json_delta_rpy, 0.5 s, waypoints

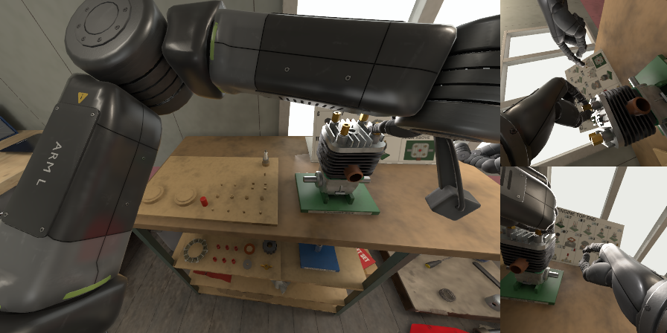R 528 -193 179, 29 49 -82, 92 9 38, 0, tips 33 78 94, 29 110 121, 5 40 64, -10 38 59, -22 37 55. L 544 -59 239, 70 45 -56, -54 84 0, 0, tips 16 -36 124, 18 -59 125, 6 -44 63, -9 -41 57, -21 -40 52. Base. Head 25 30. Camera 169 36 409, 68 37 -64, 41 -91 -8

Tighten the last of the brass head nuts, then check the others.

{"right": {"position": {"x": 0.1, "y": -0.1, "z": 0.0}, "thumb": {"thumb_x": -0.1, "thumb_y": 0.6, "thumb_z": -0.3}, "index": {"index_x": 0.0, "index_y": -0.2, "index_z": 0.1}, "middle": {"middle_x": 0.0, "middle_y": 0.0, "middle_z": -0.1}, "ring": {"ring_x": -0.1, "ring_y": -0.7, "ring_z": 0.0}, "little": {"little_x": 0.4, "little_y": 0.1, "little_z": 0.2}}, "left": {"position": {"x": -0.7, "y": 0.0, "z": -1.1}, "rotation": {"roll": 0.0, "pitch": 0.0, "yaw": -5.8}, "thumb": {"thumb_x": 2.2, "thumb_y": -22.5, "thumb_z": -9.2}, "index": {"index_x": 1.6, "index_y": 21.0, "index_z": -9.2}, "middle": {"middle_x": 0.0, "middle_y": -1.0, "middle_z": -1.1}, "ring": {"ring_x": -0.6, "ring_y": -2.5, "ring_z": -1.4}, "little": {"little_x": 0.0, "little_y": -1.0, "little_z": -0.9}}, "base": {"forward": -0.1, "left": -0.1, "turn_left": 0.0}}
